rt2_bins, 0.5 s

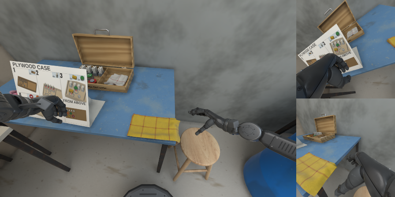R 443 -238 37, 7 69 -72, 98 7 17, 96, tips 15 -12 123, 21 105 125, 4 106 126, -12 99 123, -28 100 105. L 377 342 176, 0 0 -100, -100 -8 0, 17, tips 15 -31 124, 21 -63 125, 4 -62 125, -13 -63 122, -28 -65 109. Base. Head 0 42. Camera 112 0 561, 69 0 -72, 0 -100 0

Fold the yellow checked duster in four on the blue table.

0 122 133 123 132 88 142 60 128 140 128 128 117 128 128 114 128 128 114 128 129 118 132 128 128 128 128 128 128 210 128 128 128 128 128 128 128 128 128 128 128 128 128 128 128 128 128 128 128 128
